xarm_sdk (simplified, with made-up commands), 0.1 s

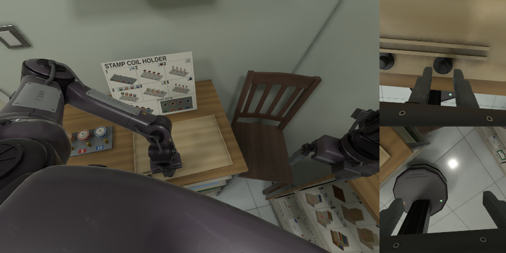R 372 -242 293, 0 0 -100, 0 -100 0, 110. L 269 182 52, 0 0 -100, 57 -82 0, 29. Base. Head 22 58. Camera 119 26 726, 49 20 -85, 38 -93 0
right.set_servo_cartesian([371.8, -242.4, 293.0, 180.0, 0.1, 0.0])
right.set_gripper_position(850)
left.set_servo_cartesian([269.3, 182.1, 51.7, -180.0, 0.2, 35.0])
left.set_gripper_position(223)
base.move(0.0, 0.0, 0.0)
head.move(22.1, 58.0)

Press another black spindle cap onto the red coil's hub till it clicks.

right.set_servo_cartesian([371.7, -242.1, 293.0, 180.0, 0.1, -0.1])
left.set_servo_cartesian([269.3, 181.6, 32.3, -180.0, 0.2, 35.0])
